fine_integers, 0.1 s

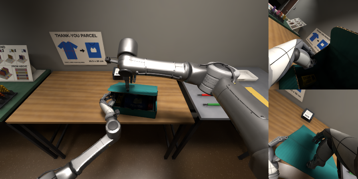R 633 33 1035, -21 3 -98, 97 -12 -21, 80, tips 11 2 133, 25 98 136, 7 98 136, -12 99 131. L 660 139 927, 95 -31 -6, -32 -94 -16, 0, tips 18 -45 133, 22 -59 134, 6 -58 134, -11 -52 129. Base. Head 0 42. Camera 139 1 1443, 74 0 -67, 0 -100 0
63289,3270,103474,-22306,-19643,2078,8021,1061,151,13332,2537,9782,13556,663,9801,13567,-1170,9931,13131,66000,13901,92746,21521,-5206,20705,0,1763,-4452,13318,2173,-5864,13411,630,-5768,13440,-1118,-5211,12927,0,0,0,-17,7323

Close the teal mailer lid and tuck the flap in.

63135,3207,102472,-22391,-19734,1936,7935,1061,351,13432,2526,9745,13550,659,9819,13568,-1163,9869,13129,66064,13946,92894,21521,-5226,20709,0,1567,-7469,11803,2118,-3929,12473,615,-5399,13281,-1117,-5246,12900,-19,-2,-1,-12,7325
